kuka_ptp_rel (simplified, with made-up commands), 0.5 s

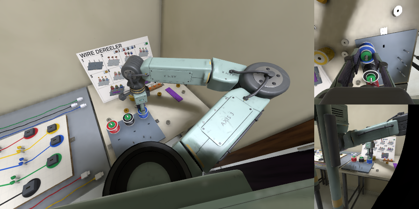R joints 67 105 -82 135 -74 85 -33, 558 14 865, 0 0 -100, -98 -20 0, 38. Torso joints 619. Base. Head -10 54. Camera 228 -12 1339, 58 -10 -81, -17 -99 0

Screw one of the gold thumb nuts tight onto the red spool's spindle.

PTP_REL {A1 -5.25, A2 1.02, A3 8.29, A4 -5.69, A5 6.31, A6 6.84, A7 -18.66}
GRIP(42.6)
